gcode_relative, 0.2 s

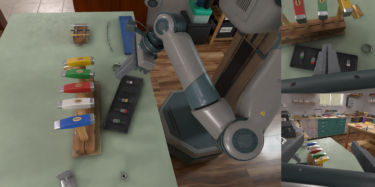R 639 -161 422, 52 85 -7, 85 -52 -10, 128. L 603 145 161, 52 -19 -83, -14 -98 14, 2. Camera 665 618 657, -19 -59 -78, -97 22 7

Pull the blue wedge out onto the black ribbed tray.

T2 G91 G1 X-21.1 Y-23.9 Z-31.8 A-1.6 B0.5 C-2.0 S0.3
